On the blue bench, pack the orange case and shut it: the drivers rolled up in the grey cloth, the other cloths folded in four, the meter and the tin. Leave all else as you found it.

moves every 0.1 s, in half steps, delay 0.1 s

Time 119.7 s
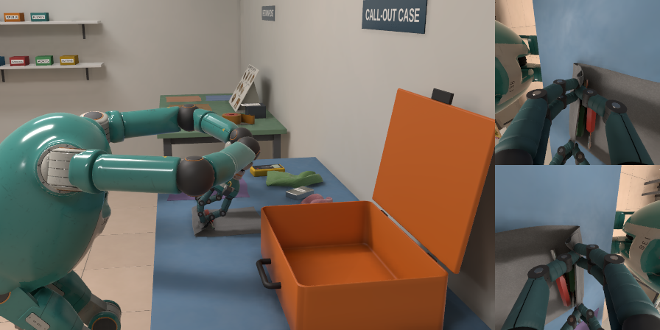C516 R467644621446584493417446489000t500494646i512503647m488504646e468593557 L463644657446584493583554511000t500505645i512494646m488494647e449589720

hold
hold
hold
hold
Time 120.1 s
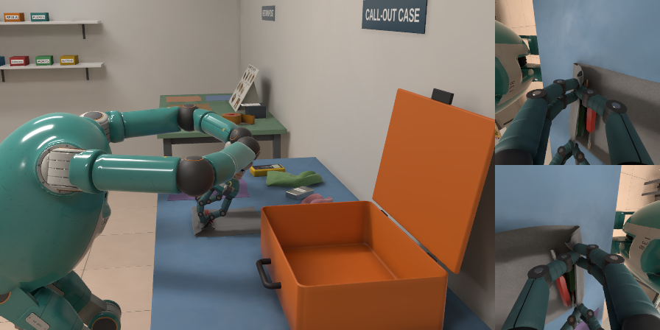C516 R467644621446584493417446489000t500494646i512503647m488504646e468593557 L463644657446584493583554511000t500505645i512494646m488494647e449589720

hold
hold
hold
hold
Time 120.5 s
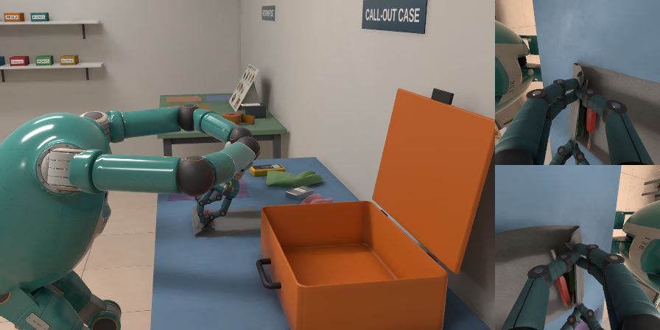C516 R467644621446584493417446489000t500494646i512503647m488504646e468593557 L463644657446584493583554511000t500505645i512494646m488494647e449589720

hold
hold
hold
hold
